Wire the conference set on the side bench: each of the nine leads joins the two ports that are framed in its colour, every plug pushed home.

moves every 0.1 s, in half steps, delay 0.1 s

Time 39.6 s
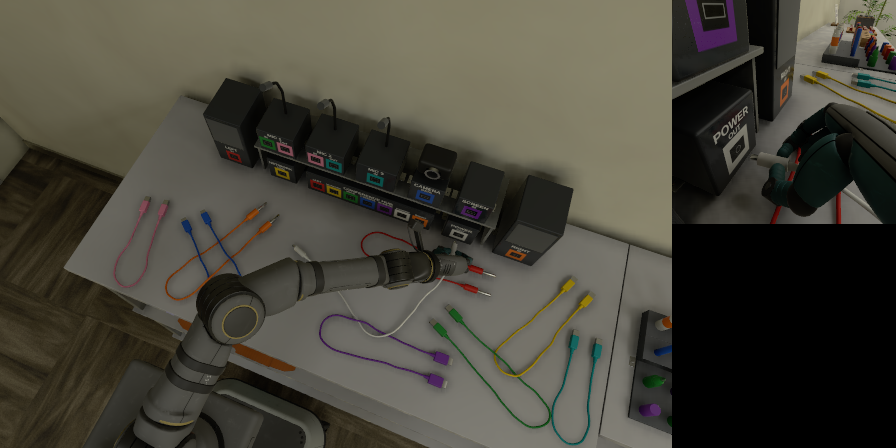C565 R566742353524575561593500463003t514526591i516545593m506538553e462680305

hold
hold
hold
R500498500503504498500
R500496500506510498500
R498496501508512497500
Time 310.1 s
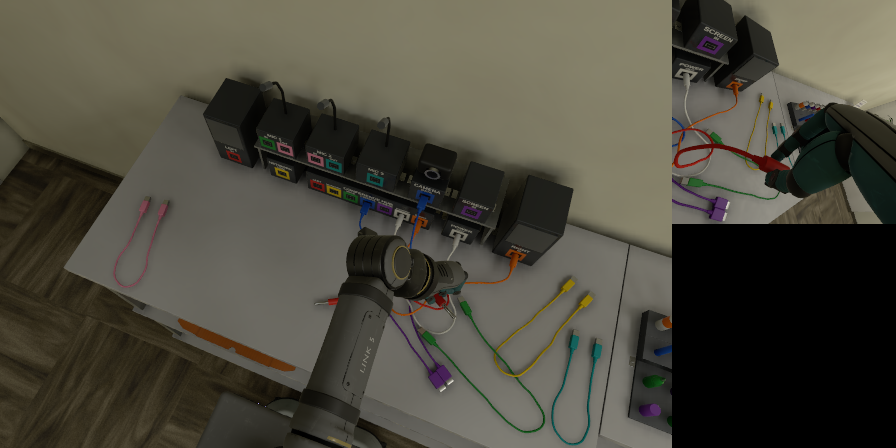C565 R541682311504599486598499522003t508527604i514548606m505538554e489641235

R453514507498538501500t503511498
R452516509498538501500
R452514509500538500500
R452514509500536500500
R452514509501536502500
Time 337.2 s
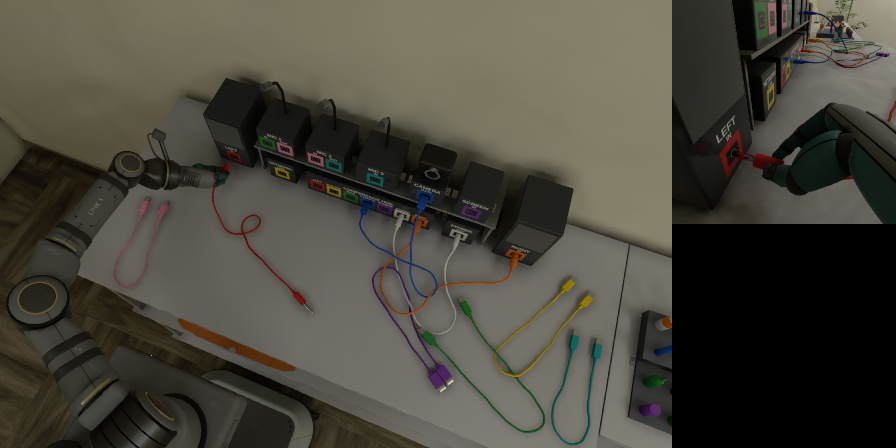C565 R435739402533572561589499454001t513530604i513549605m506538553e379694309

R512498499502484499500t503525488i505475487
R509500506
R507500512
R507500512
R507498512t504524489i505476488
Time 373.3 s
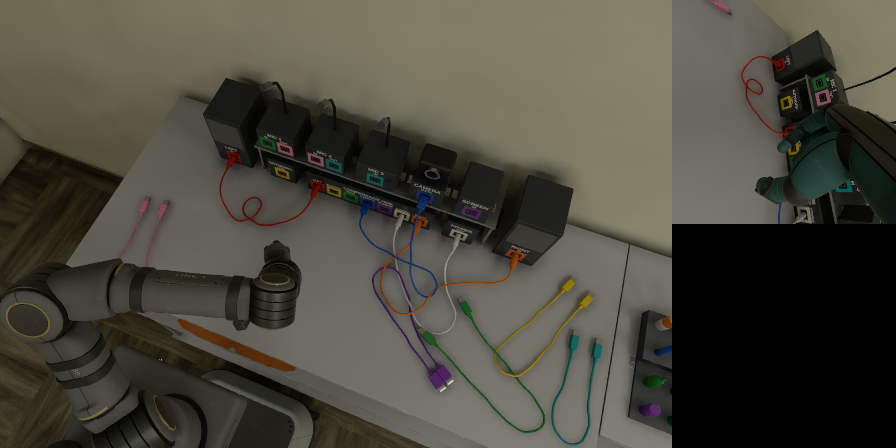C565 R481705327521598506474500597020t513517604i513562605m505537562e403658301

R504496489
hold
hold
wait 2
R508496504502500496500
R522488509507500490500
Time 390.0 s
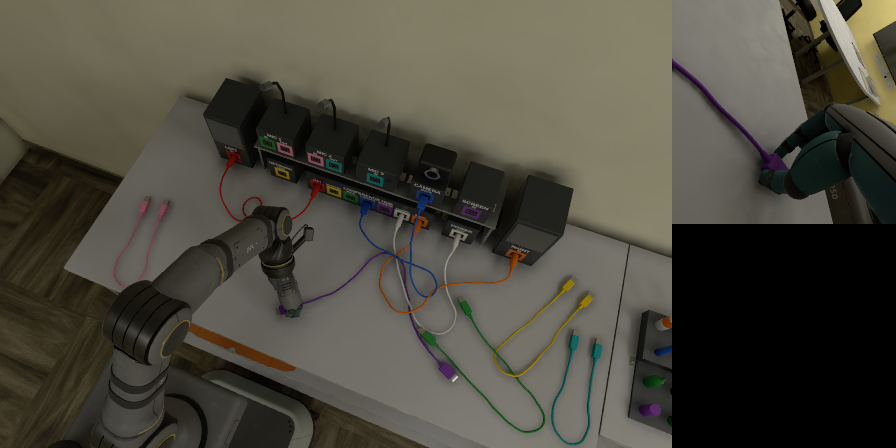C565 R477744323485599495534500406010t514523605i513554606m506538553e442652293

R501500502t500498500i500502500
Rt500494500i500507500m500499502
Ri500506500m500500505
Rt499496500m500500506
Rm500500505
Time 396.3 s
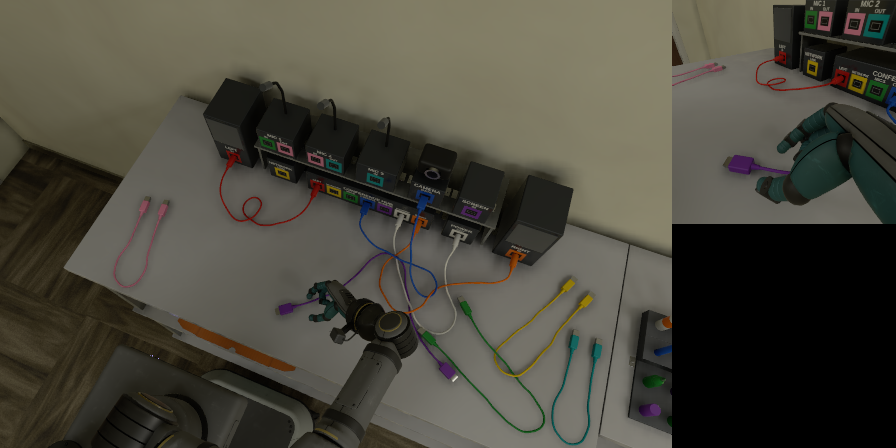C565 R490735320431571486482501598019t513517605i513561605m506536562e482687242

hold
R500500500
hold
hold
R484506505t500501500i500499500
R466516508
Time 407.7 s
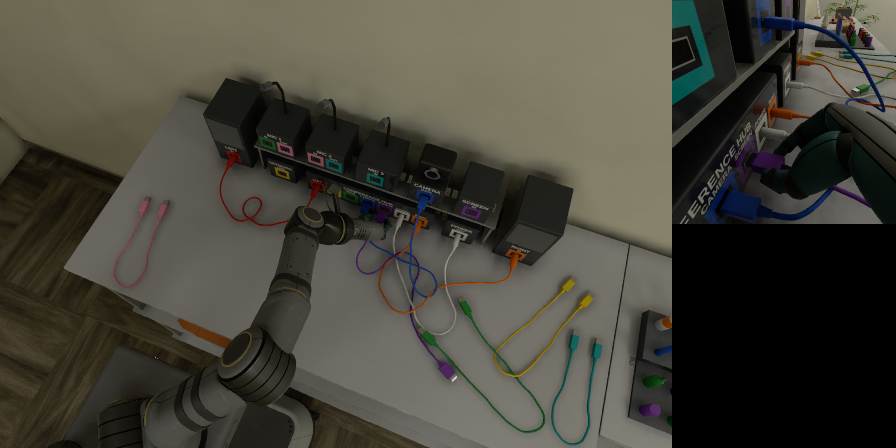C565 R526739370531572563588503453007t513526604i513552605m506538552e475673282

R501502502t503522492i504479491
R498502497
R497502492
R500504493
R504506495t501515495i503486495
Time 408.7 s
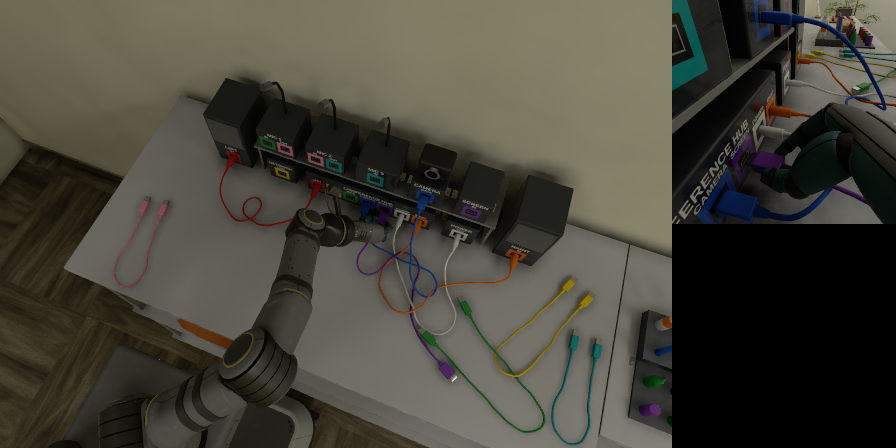C565 R526740370531572563588503453007t513526604i513554605m506538552e475674282

Rt502513496i502485495
Rt503515495i503482494
Rt504517494i504480493
Rt504520493i504478492
R500500503t504521492i504477490
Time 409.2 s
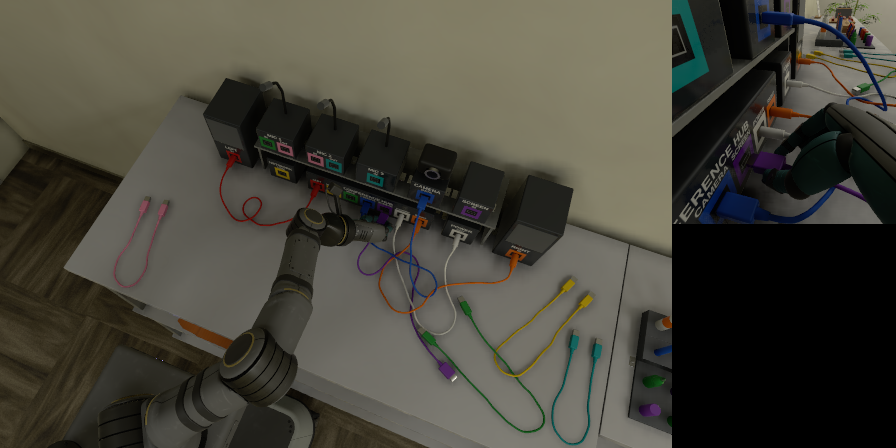C565 R527740370531572563588503453006t512526604i515553606m506538552e475674282

R496500498
R494500495
R494494495t504521492i504479491
R496490501t502515495i502486495
R499492506t502510497i502491497
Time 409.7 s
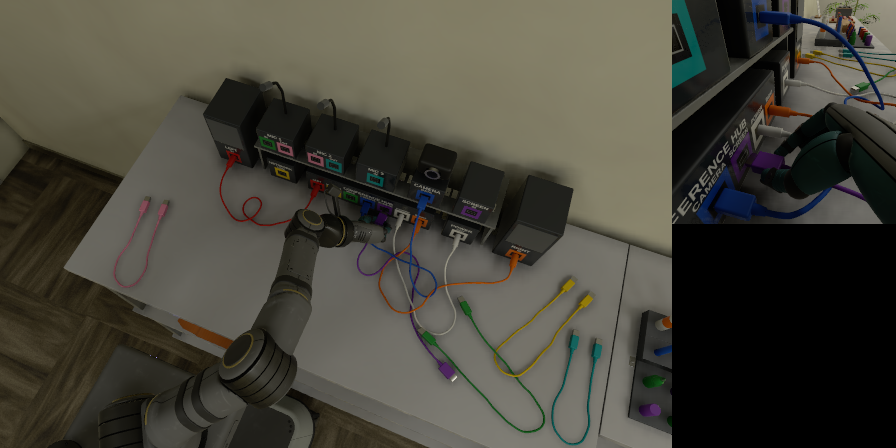C565 R526739369531571563588503453007t513526604i513552605m506538552e475673281

R502496509t501510497
R503498508
R502500506
Ri501489497
Rt501513496i501487496
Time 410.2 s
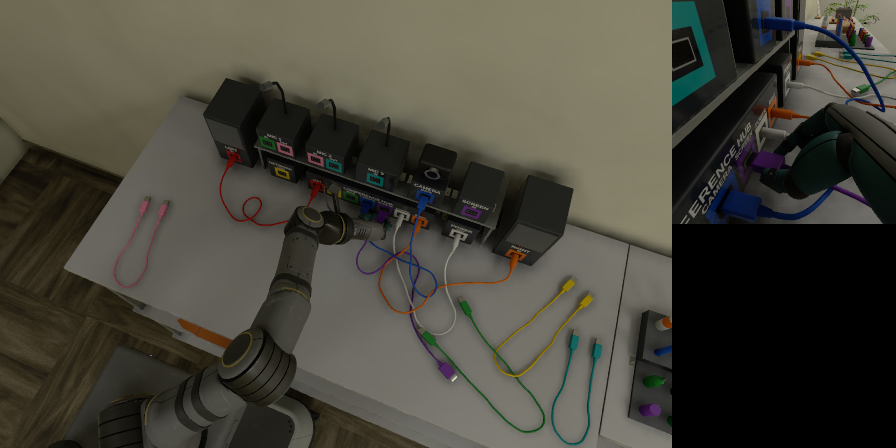C565 R526739371531572563588503453007t513526604i513553605m506538552e475673282

R502500503t501515495i502485495
Rt502517494i503482493
Rt503519493i504480492
Rt503521492i504479491
R500500500t503522492i504478491
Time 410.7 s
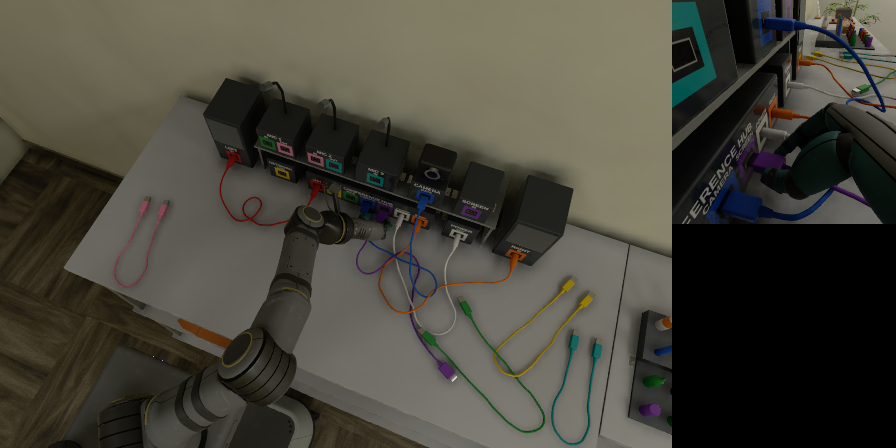C565 R526739371531572563588503453007t513526604i515553605m506538552e475673282

R495500494
R493500488t503521492i502479491
R495500486t502515495i503486495
Rt501510497i501491497
Ri498490497
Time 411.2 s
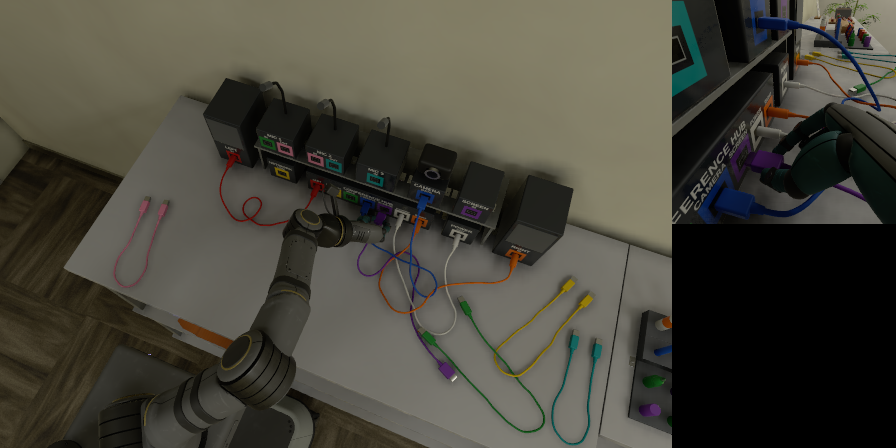C565 R525739369531571563588503453007t514526604i516553605m506538552e475672280

hold
hold
R500500500500496497500
R500500500504494495500
R502500499504490492500
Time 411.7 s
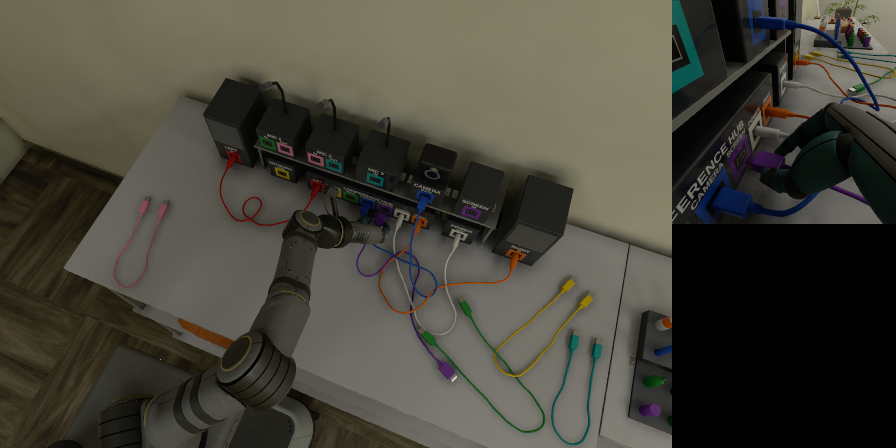C565 R525739369530571563589503454007t514526604i513553605m506538552e475672280

R502500499505490494500
R502500499504492495500
hold
hold
hold
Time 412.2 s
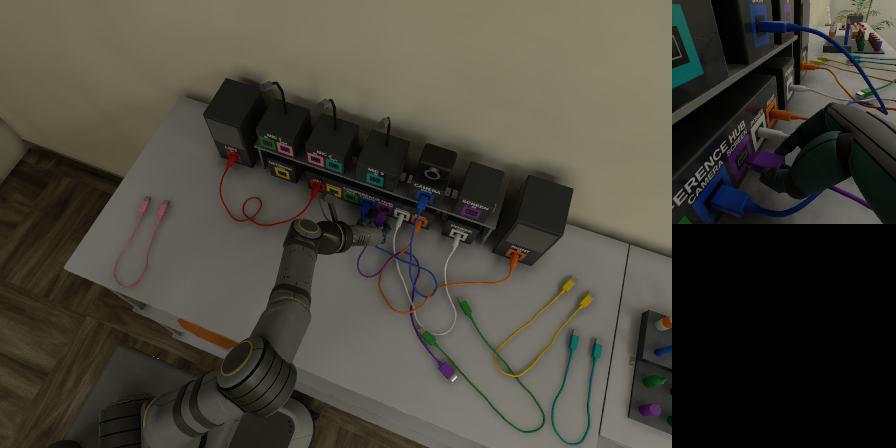C565 R525739369530568567591500459007t514526604i513553605m506538552e475672278

R503504500
R506510501502500499500
R507508502
R506504505t500509498
R503500508
R503500508
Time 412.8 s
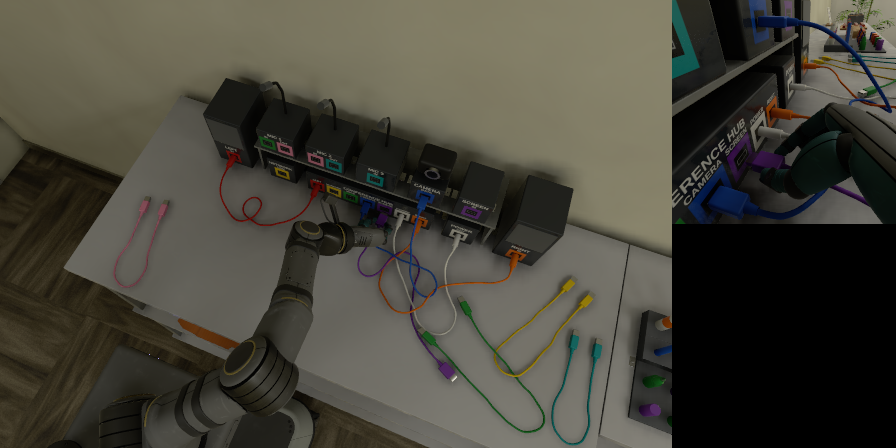C565 R526740369530567568591500459008t514525604i513553605m506538552e476673279

R503500508
R505500506
R502500506
Rt501513496i502487496
Rt502515495i502485495
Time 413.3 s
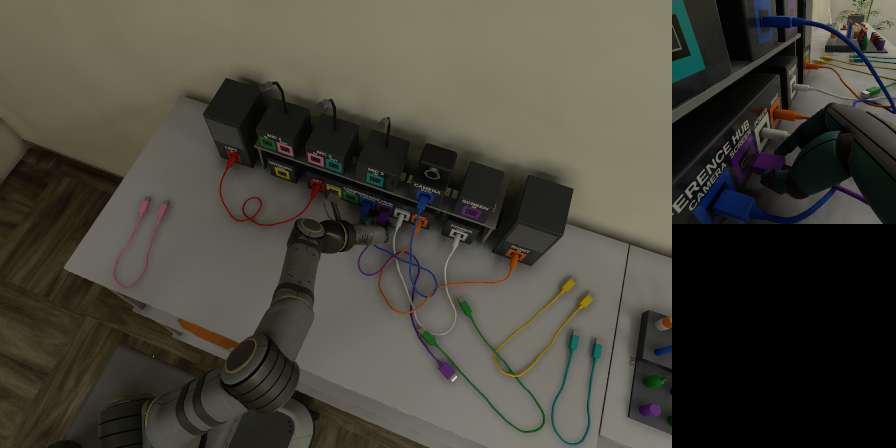C565 R527740370530567567591500459008t512525604i513553605m506538552e476674280

Rt503517494i503483494
R501500504t503519493i503481492
Rt504522492i504478491
R499500498
R495500494
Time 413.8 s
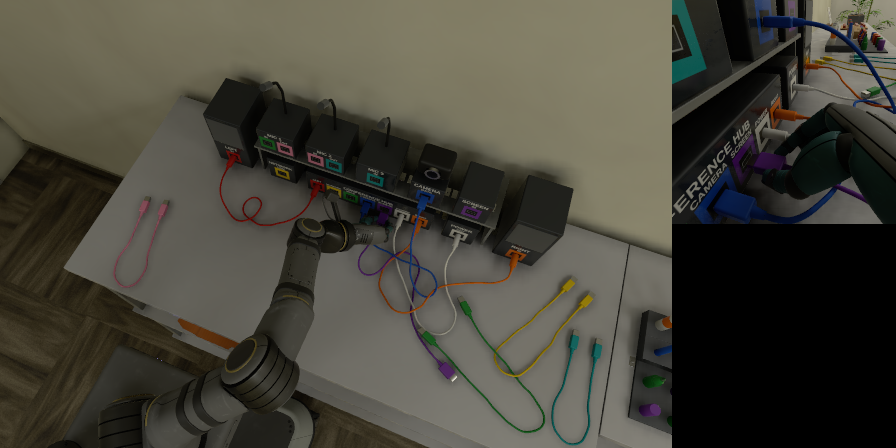C565 R527740370530567567591500459007t512526604i513552605m506538552e476674280

R494496495
R494492499t502515495i501484494
R498492504t502509497i501490497e494492505
R500496507i501490497
R503498508t501510497
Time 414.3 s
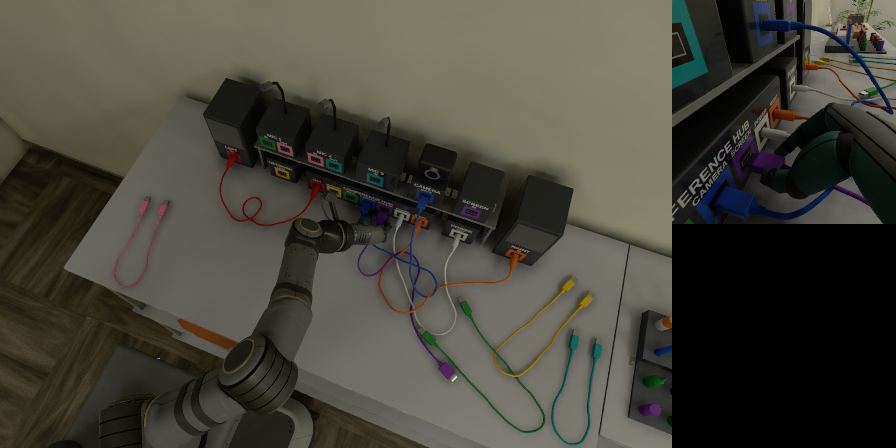C565 R526739370530567568591500459008t513525604i513553605m506538552e475672280

R503500508
R502500506
Rt502513496i502488496
Rt502515495i502486495
Rt503517494i503484494
Rt503519494i503481493
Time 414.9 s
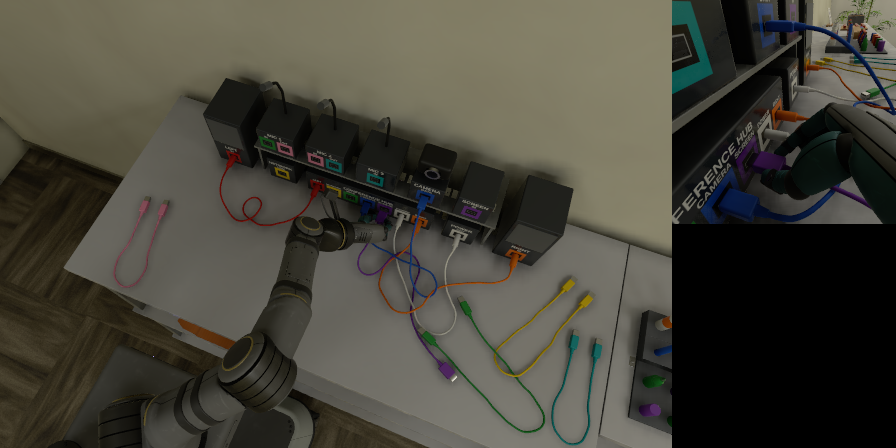C565 R526739371530567567591500459007t513526604i513552605m506538552e475673280

Rt503522492i504478491
R502500506
R503500508
hold
hold
hold
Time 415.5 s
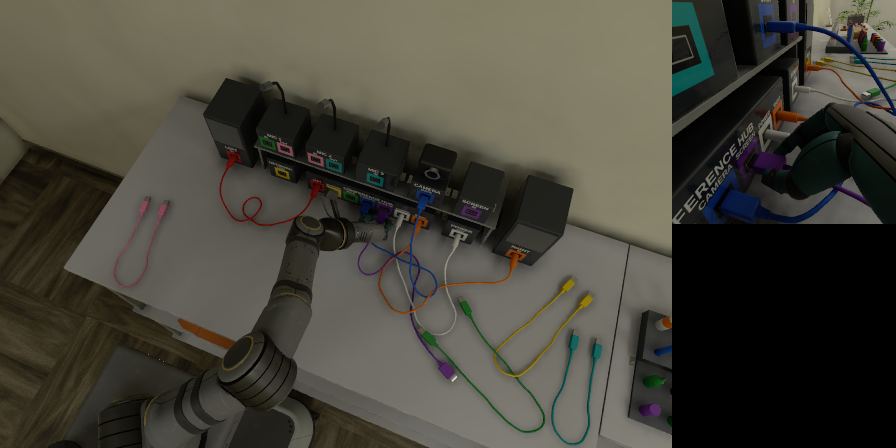C565 R526739371530567567591500459007t512526604i513552605m506538552e475673280

R501502504504504505500t505525490i504476489
R501502504506510511500
R500502507506512511500t505525489i504475488
R501502512502512506500
R502502513501510502500
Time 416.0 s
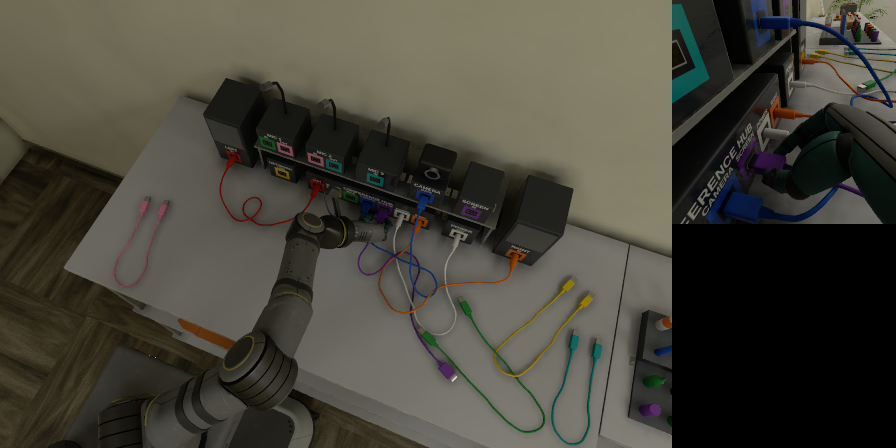C565 R526739371531567567588506454006t511526604i514552605m506538552e475674281

R502502516500508500500
R505502516500506500500
R503502518500504500500t508524490
hold
hold
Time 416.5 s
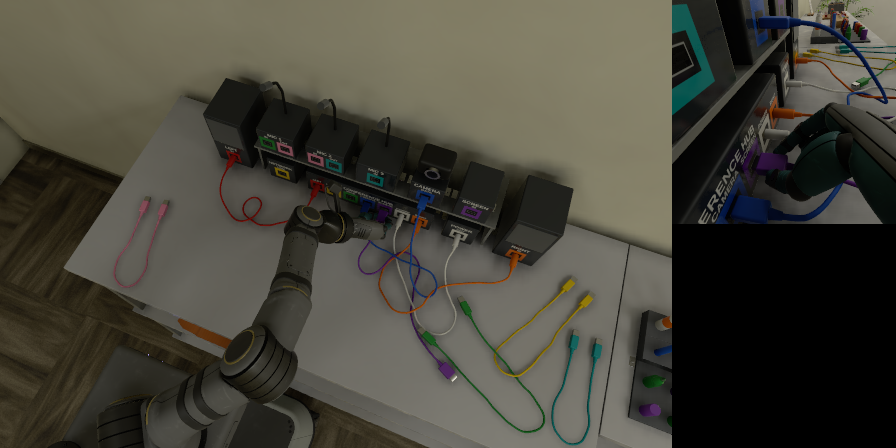C565 R527739372534567566586506449005t509527603i514553605m506538552e475675284

R504504515
hold
Rt510524490
R502504513500500500500t506525489i504473486
R502502509500508500500t506527488i504471485
R500500507500516503500t507527488
R499500508502518509500
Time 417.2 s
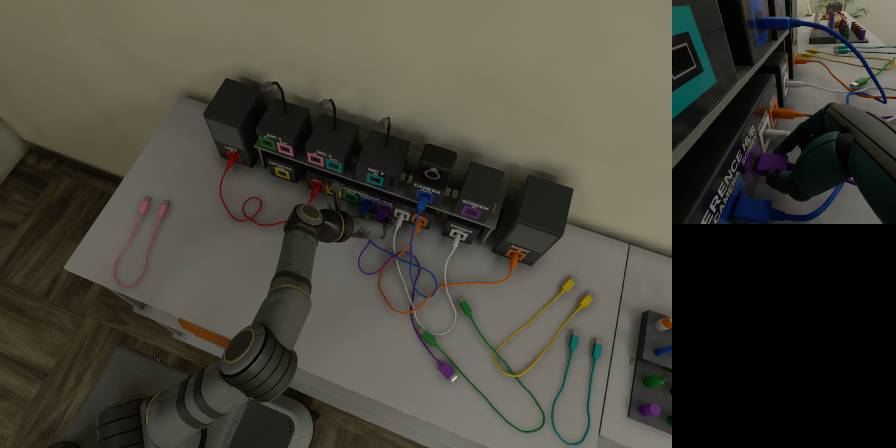C565 R527739372536567564584506447005t508528603i514553605m506538552e475676285

R500500510506518515500
R500502510507512512500
R500502510
R500502510498498494500
R503502510492492483500
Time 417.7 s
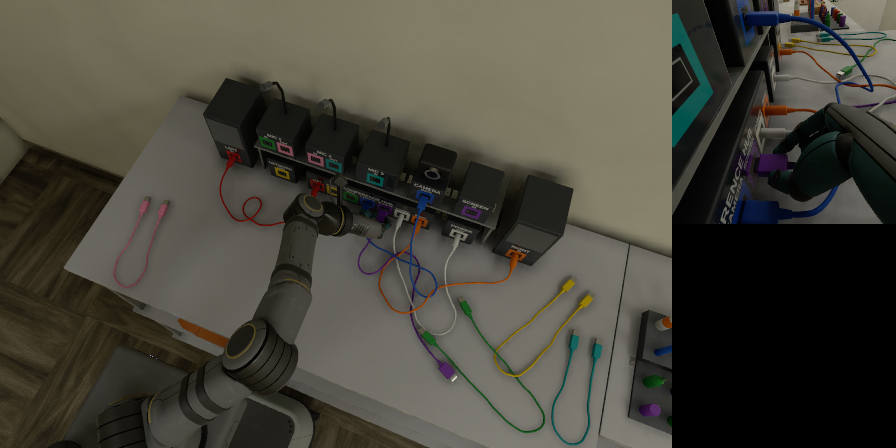C565 R526739372538568563578513438005t507528603i514553605m506538552e475677286

R503504510489488478500
R503504510488488477500e502512506
R503504510492492483500e505516504
R504502512497496492500
R505502514504502505500
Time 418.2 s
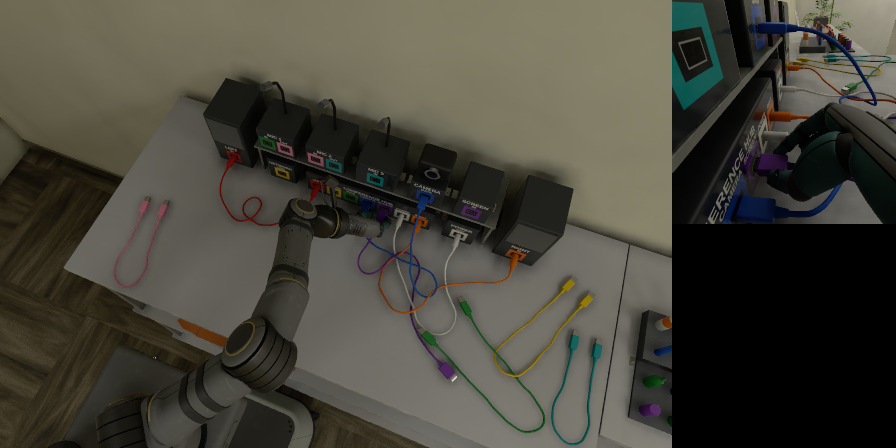C565 R526739372543567560582498443005t508528603i514553605m506538552e475678287

R505502514507506512500
R505502514507506512500t510526488
R506502515
hold
Rt508526489
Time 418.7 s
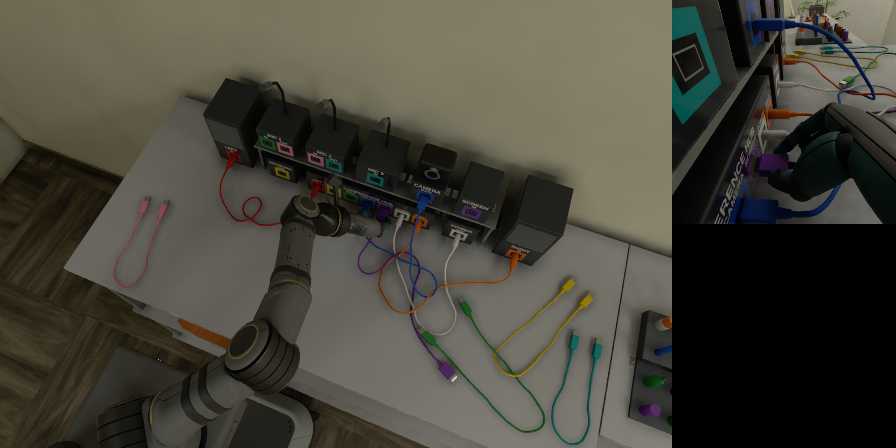C565 R527739373541568561580506440004t507529602i514554605m506538552e476679287

hold
hold
R503502508
R501502502t507519493i503477490
R501502502t503507498i501492498
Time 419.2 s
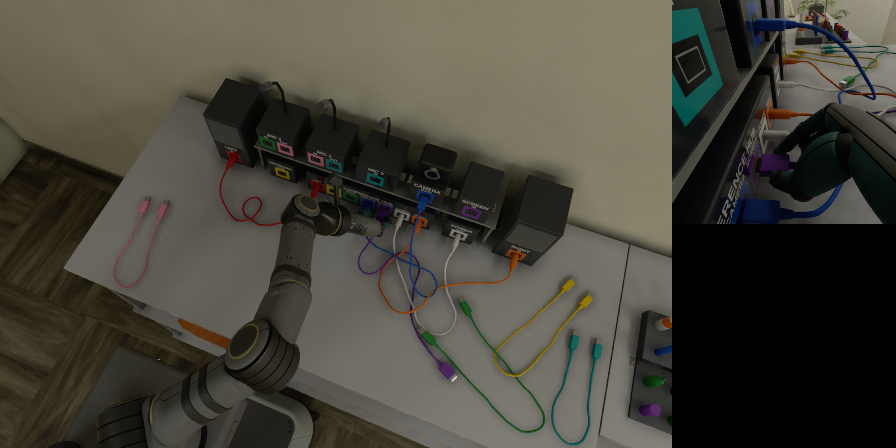C565 R527739373541568561580506440004t506529602i514554605m506538552e476679286

Rt499500500i500501500
Rt500499500i500501500
Rt500498500i500501500
R501500502t500498500i500501500
Rt500497500i500503500
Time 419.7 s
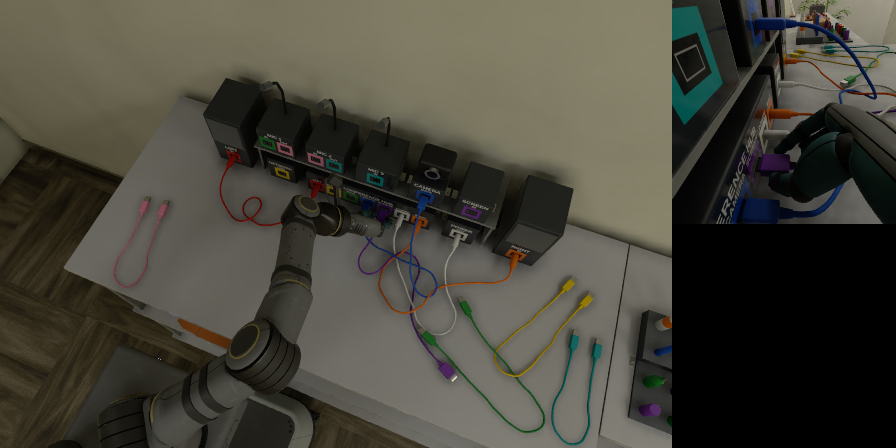C565 R527739373541568561580506441008t506526603i514556606m506538552e476679286

Rt500497500
Rt501497500i500501500
Rt503497501m500499504
Rt505497501i499500499m500498506
Rt505498502i499500500m500499507
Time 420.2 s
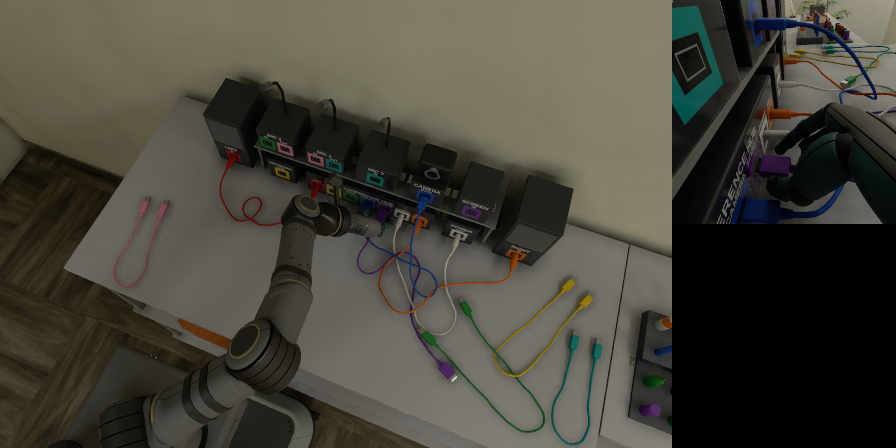C565 R527739373541568561580506441013t507522603i514558606m506537554e476679286

Rt504498501i499500500m500500506
hold
Rm499500503
Rt501500500
hold
hold
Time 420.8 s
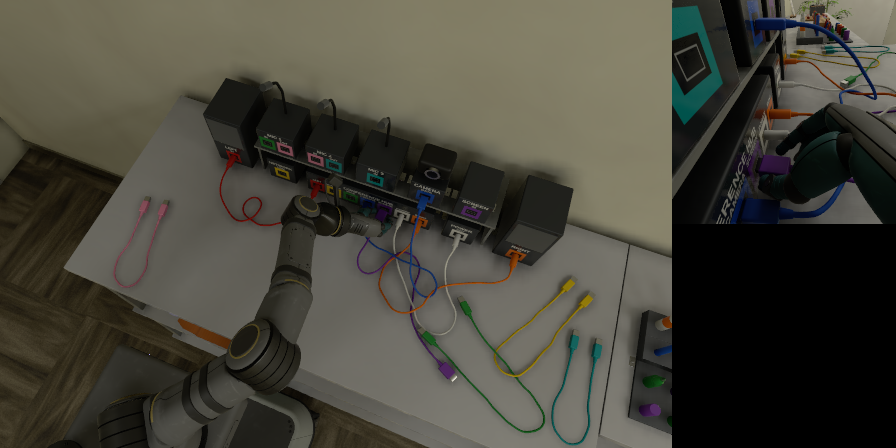C565 R527739373541568561580506441015t512520604i513559606m505536562e476679286

R498500494497492500500
R496502488494486499500
R494502482493480498500
R496504481492478499500
R494504482492478499500
R495502484492478499500
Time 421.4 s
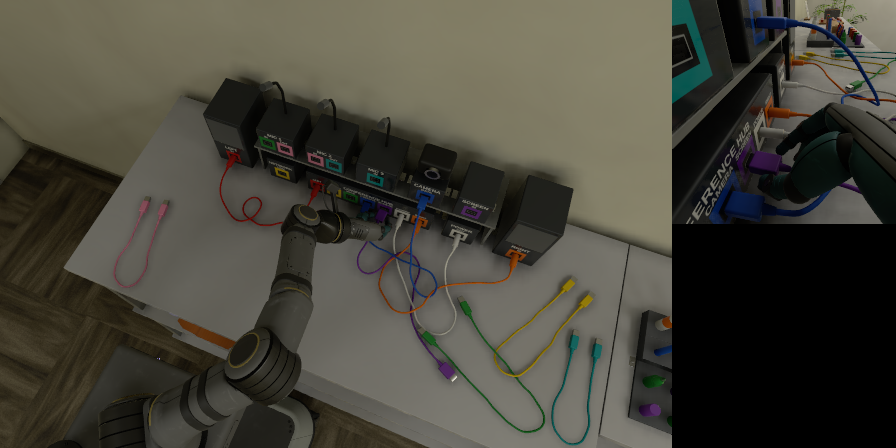C565 R525739370534570563587502451015t512520604i513559606m505536562e476675280

R496502488
hold
R499500498499498498500
Rt500502500i500496500
R500500500t500505500i500494500
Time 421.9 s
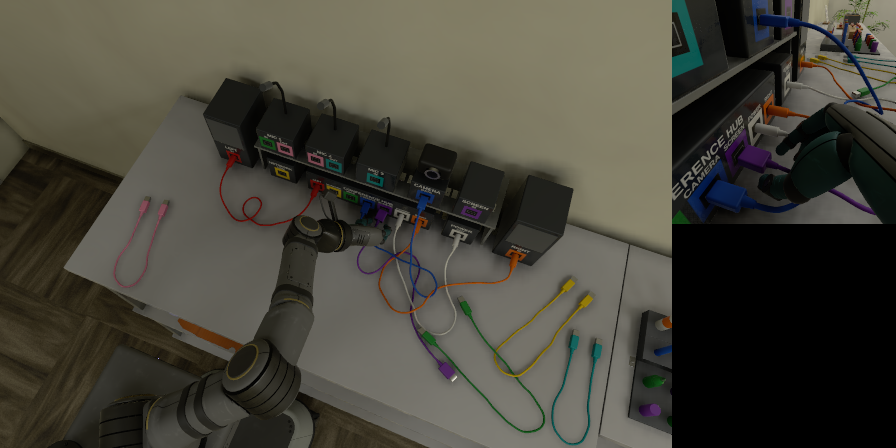C565 R525740368529572563591500458015t512520604i513558606m505536562e477674278

Ri500494500
R501500502t500504500i500494500
Rt500504500i500494500
Rt500504500i500494500
Rt500504500i501493500
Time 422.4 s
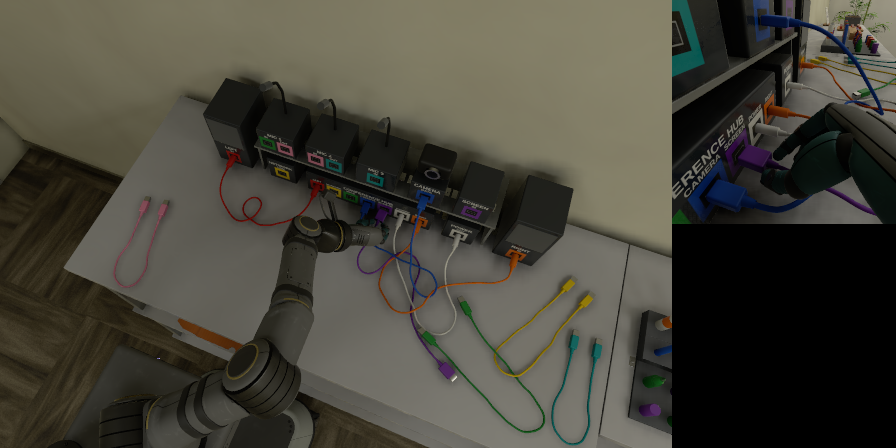C565 R525740368529572563591500458004t513526604i513550606m505536562e477674278

Rt500504500i500499499
Rt500502499i501494498
Rt501507498i502490496m500500498
Rt501512496i502486495m501500497
Rt501513496i502486495
